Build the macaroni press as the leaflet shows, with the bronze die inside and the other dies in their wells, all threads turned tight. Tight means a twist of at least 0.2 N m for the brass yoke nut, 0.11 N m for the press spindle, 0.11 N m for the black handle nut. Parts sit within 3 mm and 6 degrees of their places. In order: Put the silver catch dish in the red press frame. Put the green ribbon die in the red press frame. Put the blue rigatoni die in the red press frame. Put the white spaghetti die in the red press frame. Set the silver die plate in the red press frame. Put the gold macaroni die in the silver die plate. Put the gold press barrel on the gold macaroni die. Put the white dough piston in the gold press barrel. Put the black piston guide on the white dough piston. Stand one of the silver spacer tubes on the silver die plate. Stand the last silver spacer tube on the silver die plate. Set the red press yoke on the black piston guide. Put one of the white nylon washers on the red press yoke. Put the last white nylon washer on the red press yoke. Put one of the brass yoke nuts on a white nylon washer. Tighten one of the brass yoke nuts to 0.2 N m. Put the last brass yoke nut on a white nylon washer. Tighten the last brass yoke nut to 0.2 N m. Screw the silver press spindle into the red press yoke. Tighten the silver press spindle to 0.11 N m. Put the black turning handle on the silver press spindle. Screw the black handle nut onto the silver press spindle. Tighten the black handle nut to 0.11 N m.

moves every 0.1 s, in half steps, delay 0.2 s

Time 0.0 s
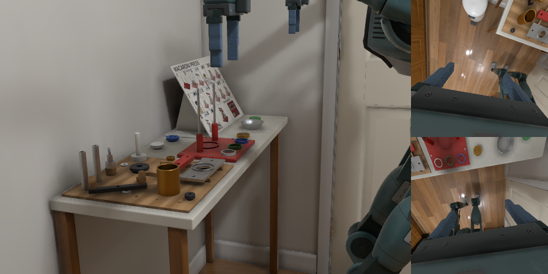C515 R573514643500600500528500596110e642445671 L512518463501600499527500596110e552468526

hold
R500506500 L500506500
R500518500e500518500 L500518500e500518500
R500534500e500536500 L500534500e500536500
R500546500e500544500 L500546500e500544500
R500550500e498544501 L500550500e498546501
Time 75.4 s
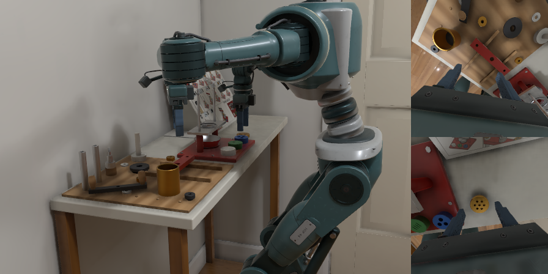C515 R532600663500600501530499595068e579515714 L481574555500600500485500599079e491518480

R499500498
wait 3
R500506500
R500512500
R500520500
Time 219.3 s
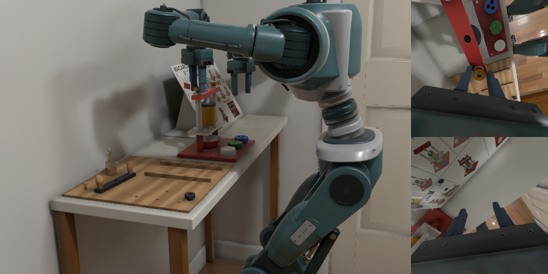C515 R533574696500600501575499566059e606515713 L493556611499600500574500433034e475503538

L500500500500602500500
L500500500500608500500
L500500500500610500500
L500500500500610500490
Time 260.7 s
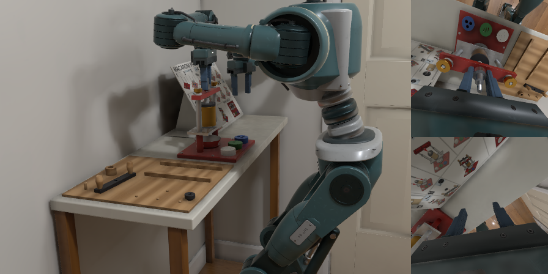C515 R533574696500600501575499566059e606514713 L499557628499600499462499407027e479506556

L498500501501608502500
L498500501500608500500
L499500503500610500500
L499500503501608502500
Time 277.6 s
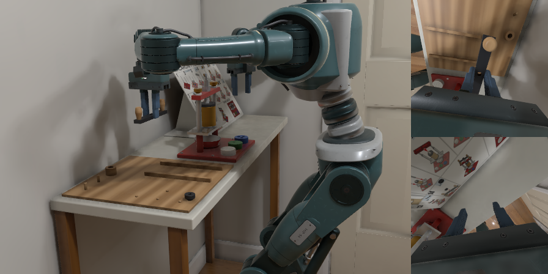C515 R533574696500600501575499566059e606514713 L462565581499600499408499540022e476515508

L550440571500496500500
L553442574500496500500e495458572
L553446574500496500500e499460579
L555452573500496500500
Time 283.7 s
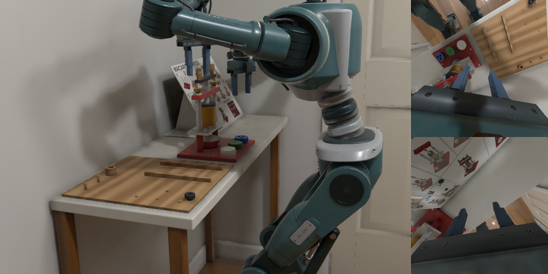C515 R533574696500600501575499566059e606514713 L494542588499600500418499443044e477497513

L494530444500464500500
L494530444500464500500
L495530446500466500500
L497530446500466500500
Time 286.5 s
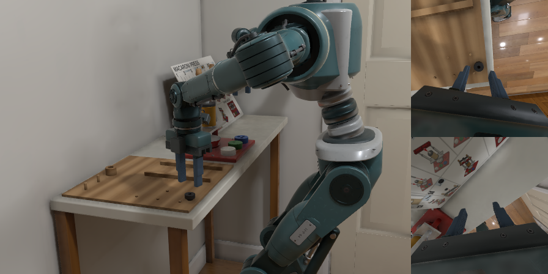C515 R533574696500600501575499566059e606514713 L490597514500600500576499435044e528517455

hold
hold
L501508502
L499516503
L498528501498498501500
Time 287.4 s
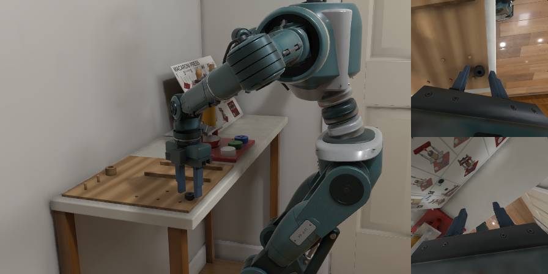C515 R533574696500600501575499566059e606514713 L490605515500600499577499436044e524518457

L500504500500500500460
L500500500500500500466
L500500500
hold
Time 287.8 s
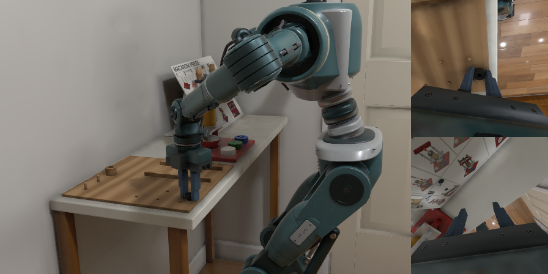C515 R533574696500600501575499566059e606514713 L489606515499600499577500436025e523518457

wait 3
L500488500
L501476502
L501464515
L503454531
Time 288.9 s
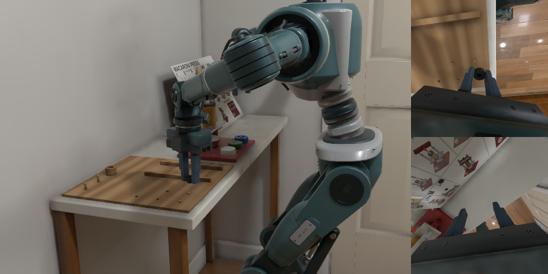C515 R533574696500600501575499566059e606514713 L490593523499600499577500436024e519518459

Re500504500 L510424578e425480545
L508424578e422474554
L508426578e423472563
L508426580e426462572
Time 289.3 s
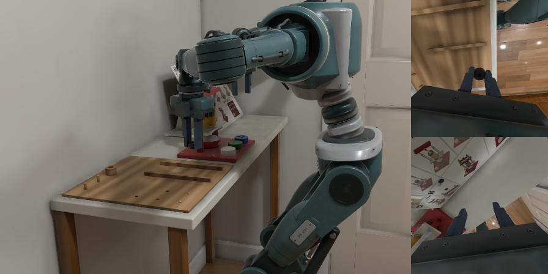C515 R533574696500600501575499566059e606515713 L492576540499600499577500436024e502514469

L511428581
L509428582
L508432585
L509436586
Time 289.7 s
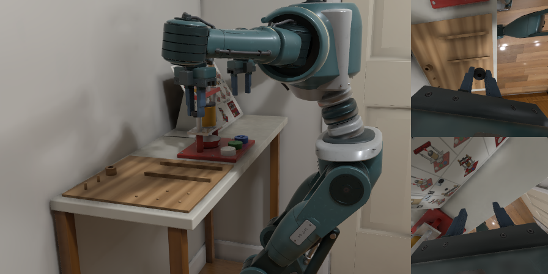C515 R533574696500600501575499566059e606515713 L494559558499600499577500436024e487505486

L509440588
L510444590e477452594
L509448595
L509454599
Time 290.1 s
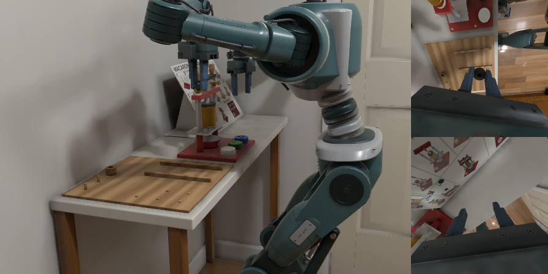C515 R533574696500600501575499566059e606515713 L495546575499600499577500436024e480498503

L507464600
L508472602
L508484608
L507500606
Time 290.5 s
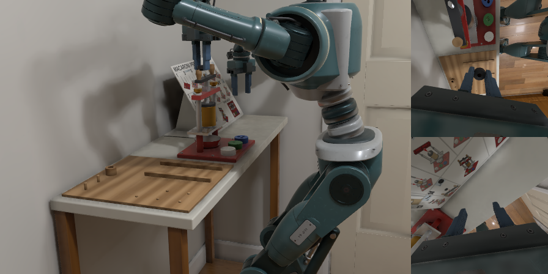C515 R533574696500600501575499566059e606515713 L497535600499600499577500436024e479488532

L504516597
L503530582
L501532555
L499526526
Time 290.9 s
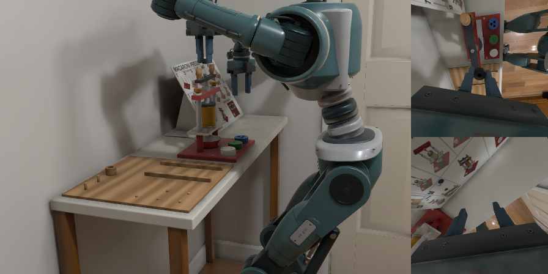C515 R533574696500600501575499566059e606515713 L499536622499600498577500436024e482488552

L496518508
hold
L500500500
hold
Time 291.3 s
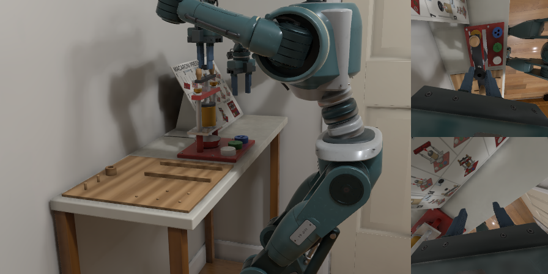C515 R533574696500600501575499566059e606515713 L499541628499600499577500436024e483490555

hold
hold
L500510500
L500520500502500499500
L499522498
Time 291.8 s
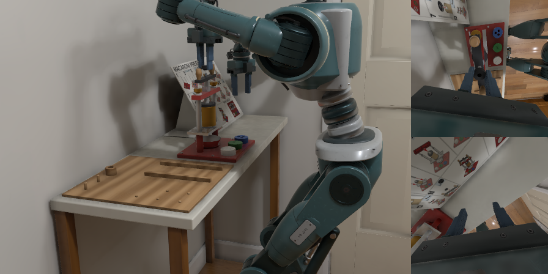C515 R533574696500600501575499566059e606515713 L499542628499600499577500436024e482490555

L499520498
L500512500
L500504500
hold
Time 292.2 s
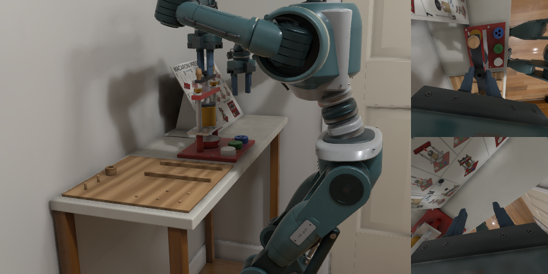C515 R533574696500600501575499566059e606515713 L499545628499600500577501436024e482492555

hold
L500502500500544500500
L500502500500590500500
L498502501500606500500
L498502501500606500500
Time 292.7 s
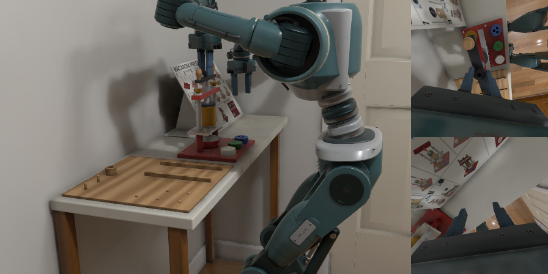C515 R533574696500600501575499566059e606515713 L499545628499600500552500415024e481494555

L498502501501606502500
L498502501501606502500
L498502501500606500500
L498502501500606500500
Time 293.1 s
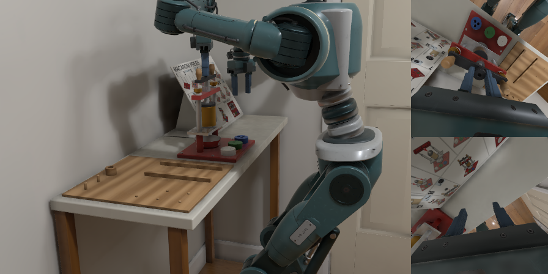C515 R533574696500600501575499566059e606515713 L499546628499600500474499403024e480498556

L498502501501608502500
L498502501501606502500
L498502501500606500500
L498502501500606500500
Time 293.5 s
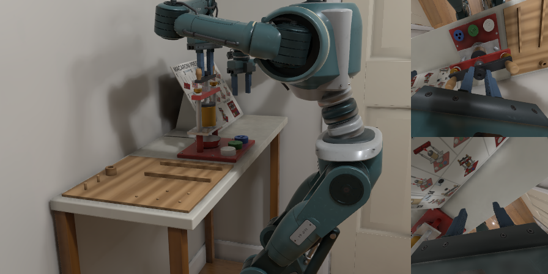C515 R533574696500600501575499566059e606515713 L499546628499600499412499452024e480501556

L498502501500606500500
L498502501500606500500
L498502501500606500500
L498502501501606502500
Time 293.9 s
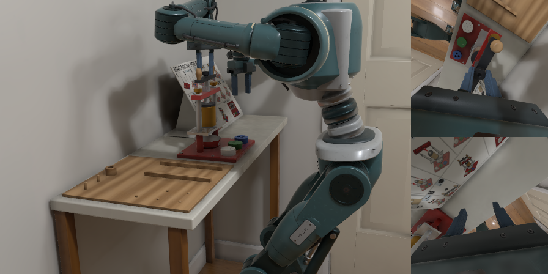C515 R533574696500600501575499566059e606515713 L499546628499600499405500531024e480503557

L500502500501606502500
L501502502500606500500e500490496
L501502502500606500500e501484497
L501502502500604500500
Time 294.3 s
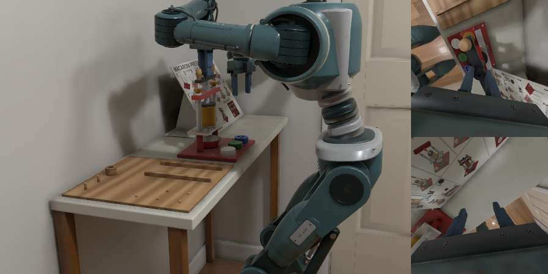C515 R533574696500600501575499566059e606515713 L499546628499600499457500590024e480504557

L500502500500606500500
L500502500502606499500
L500502500500606500500
L500502500500606500500
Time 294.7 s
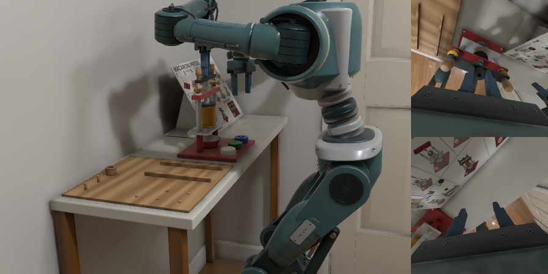C515 R533574696500600501575499566059e606515713 L499546628499600499536501593024e479504557

L500502500500604500500e500492496
L500502500500606500500e502478493
L500502500500606500500
L500502500500600500500
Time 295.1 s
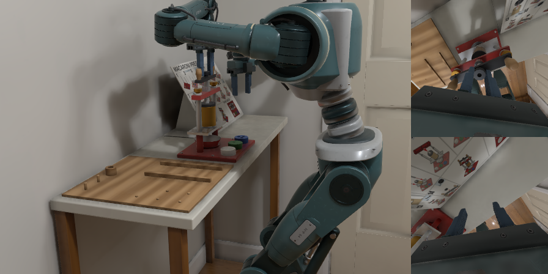C515 R533574696500600501575499566059e606515713 L499546628498600500592502539024e480503557

L500502500499562498500
L500502500500520500500
hold
hold
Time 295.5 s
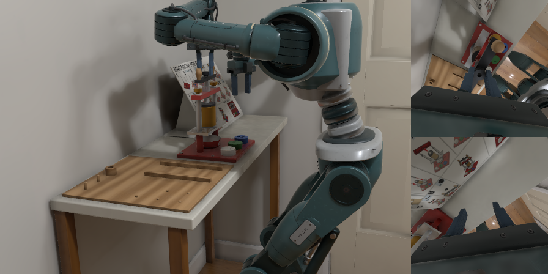C515 R533574696500600501575499566059e606515713 L499546628499600500600501492024e479504557

L500502500499454498510
L500502500499408498500
L500500500500390500500
L500498500500388500500
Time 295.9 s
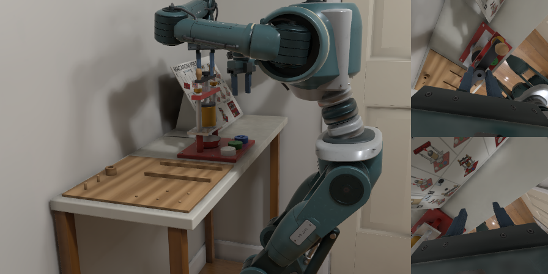C515 R533574696500600501575499566059e606515713 L499546628499600500597501525034e479503557

L500500500500392500500
L498500501500392500500
L500500500500390500500
L500500500500390500500
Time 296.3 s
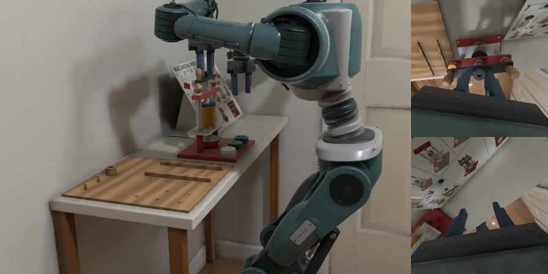C515 R533574696500600501575499566059e606515713 L499546628499600499547501588034e480501556

L500498500500392500500
L500498500500392500500
L500500500500392500500e503482497
L500500500500390500500
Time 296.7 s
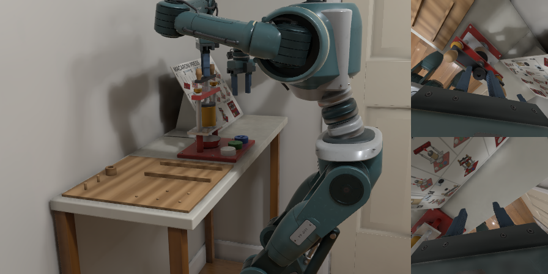C515 R533574696500600501575499566059e606515713 L499546628499600499466500594034e480498556

L500500500500392500500
L500500500500392500500
L500500500501390502500
L500500500500390500500
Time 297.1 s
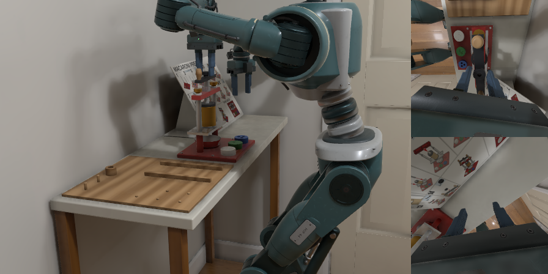C515 R533574696500600501575499566059e606515713 L499546628499600499408499539034e481494555

L500500500500392500500e507476495
L500500500500392500500
L502500499500392500500
L500500500500392500500
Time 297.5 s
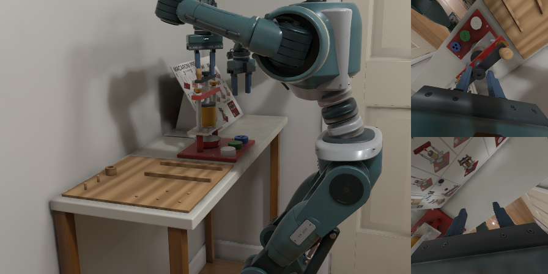C515 R533574696500600501575499566059e606515713 L499546628499600499409499458034e483489555

L500500500500392500500
L500498500500390500500
L500498500500394500500
L500500500500392500500
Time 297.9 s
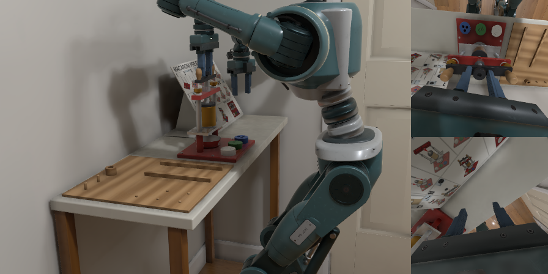C515 R533574696500600501575499566059e606515713 L499546628499600500471499404034e484485555

L500500500500392500500
L500500500500390500500
L500500500500392500500e522466502
L500498500500408500483
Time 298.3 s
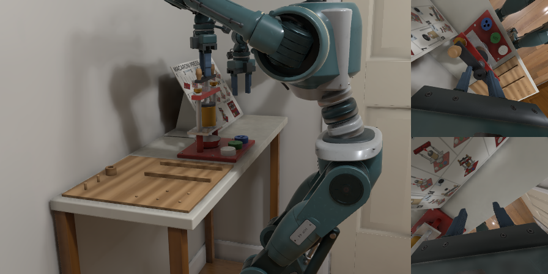C515 R533574696500600501575499566059e606515713 L499546628499600500551500414034e487479554

L500498500500484500500
L500500500500564500500
L500502500500600500500
L500502500500606500500
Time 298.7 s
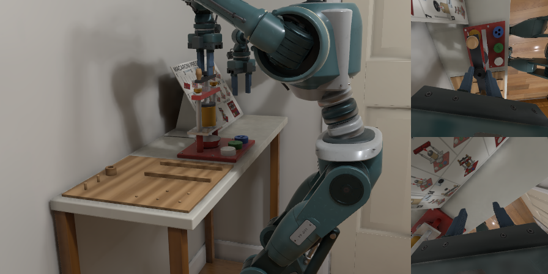C515 R533574696500600501575499566059e606515713 L499545628499600500563501422025e489477555

L500502500500608500500
L500502500500608500490
L500502500500608500500
L498502501500608500500
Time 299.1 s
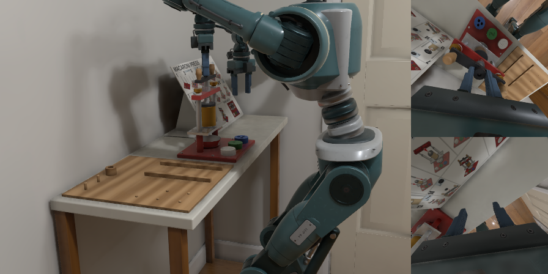C515 R533574696500600501575499566059e606515713 L499545628499600500486500401025e485483554

L498502501500606500500
L500502500500606500500
L500502500500606500500
L500502500500608500500
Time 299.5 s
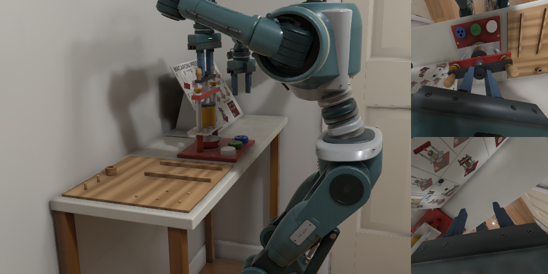C515 R533574696500600501575499566059e606515713 L499545628499600500419499442025e483489555

L500502500500608500500e496516506
L498502501500608500500
L500502500500608500500
L500502500501606502500
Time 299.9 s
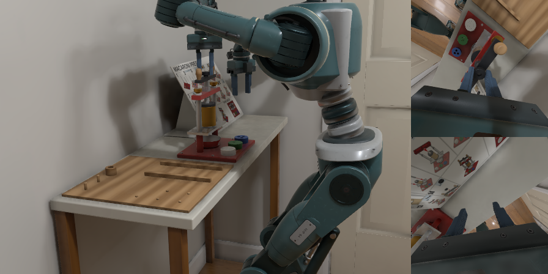C515 R533574696500600501575499566059e606515713 L499545628499600500401499510025e482492555

L500502500501608502500
L500502500500608500500
L500502500500606500500
L500502500500608500500
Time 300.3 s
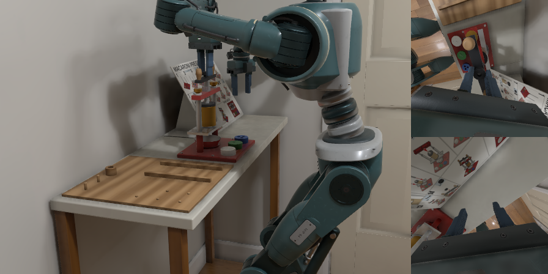C515 R533574696500600501575499566059e606515713 L499546628499600500448500585025e480497555

L500502500500608500500e499508503
L500502500500608500500
L500502500500606500500
L500502500500606500500
